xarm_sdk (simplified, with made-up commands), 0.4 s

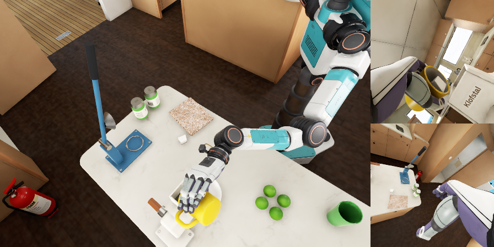R 449 51 620, 0 0 -100, 100 0 0, 93, tips 15 -10 122, 21 103 119, 4 105 123, -13 105 119, -28 101 98. L 665 659 299, 28 84 -47, -59 -24 -77, 69, tips 15 -5 123, 21 -92 122, 4 -87 123, -12 -88 120, -28 -98 100. Camera 637 809 918, 4 -56 -83, -99 7 -10
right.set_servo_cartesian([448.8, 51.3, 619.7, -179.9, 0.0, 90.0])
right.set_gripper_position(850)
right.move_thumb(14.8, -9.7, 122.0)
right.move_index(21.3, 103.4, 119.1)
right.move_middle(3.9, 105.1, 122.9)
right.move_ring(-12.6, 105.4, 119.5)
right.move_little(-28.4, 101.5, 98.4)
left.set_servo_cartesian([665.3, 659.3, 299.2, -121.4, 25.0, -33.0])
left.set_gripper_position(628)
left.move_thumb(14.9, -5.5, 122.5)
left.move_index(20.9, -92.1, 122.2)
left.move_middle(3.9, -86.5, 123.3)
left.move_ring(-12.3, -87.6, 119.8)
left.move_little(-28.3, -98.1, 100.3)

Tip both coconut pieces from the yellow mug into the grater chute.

right.set_servo_cartesian([448.4, 51.2, 619.8, -180.0, 0.0, 90.0])
left.set_servo_cartesian([669.2, 654.2, 301.2, -119.5, 33.4, -32.2])
left.set_gripper_position(482)
left.move_thumb(17.4, -37.5, 116.7)
left.move_index(20.9, -79.1, 123.2)
left.move_middle(3.9, -85.5, 123.2)
left.move_ring(-13.3, -86.6, 119.8)
left.move_little(-28.2, -96.9, 101.4)
